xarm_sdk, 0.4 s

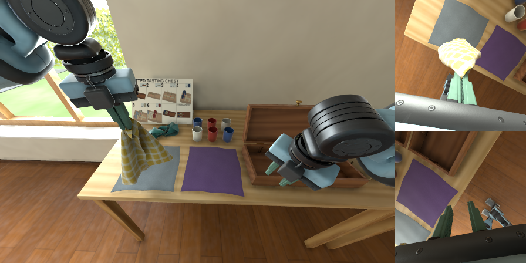R 404 -202 222, 24 -1 -97, -69 -71 -16, 30. L 448 196 350, 15 0 -99, 27 -96 4, 2. Base. Head 3 39. Camera 192 5 539, 78 4 -63, 5 -100 0
right.set_servo_cartesian([404.4, -201.7, 222.2, -170.6, -10.0, -46.1])
right.set_gripper_position(232)
left.set_servo_cartesian([448.4, 196.2, 350.1, 177.8, -8.2, 15.8])
left.set_gripper_position(15)
base.move(0.0, 0.0, 0.0)
head.move(2.9, 38.9)

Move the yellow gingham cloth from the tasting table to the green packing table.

right.set_servo_cartesian([404.6, -201.9, 222.0, -170.6, -10.0, -46.0])
left.set_servo_cartesian([448.9, 196.0, 350.1, 177.8, -8.2, 15.9])
left.set_gripper_position(5)
base.move(-48.6, -58.6, 0.3)
